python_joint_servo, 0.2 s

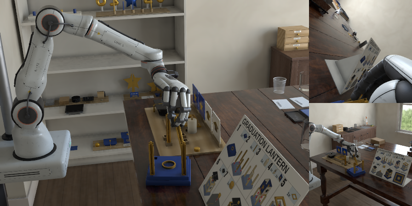R joints -7 15 107 -90 81 70, 617 -147 170, -10 -45 -88, 52 -78 34, 9, tips 22 52 176, 34 82 178, 9 82 178, -14 60 80, -31 60 72. Torso joints 531. Base. Camera 405 -1478 778, 9 93 -37, 99 -12 -4
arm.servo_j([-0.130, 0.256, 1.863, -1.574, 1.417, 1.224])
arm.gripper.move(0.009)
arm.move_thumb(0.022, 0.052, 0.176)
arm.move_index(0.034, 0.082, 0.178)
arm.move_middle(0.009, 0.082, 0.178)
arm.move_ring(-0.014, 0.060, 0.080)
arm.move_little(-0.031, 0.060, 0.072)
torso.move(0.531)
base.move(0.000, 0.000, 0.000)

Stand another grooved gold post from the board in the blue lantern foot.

arm.servo_j([-0.130, 0.270, 1.879, -1.587, 1.405, 1.261])
arm.gripper.move(0.000)
arm.move_thumb(0.022, 0.064, 0.172)
arm.move_index(0.032, 0.074, 0.175)
arm.move_middle(0.008, 0.076, 0.175)
arm.move_ring(-0.015, 0.061, 0.079)
arm.move_little(-0.030, 0.059, 0.073)
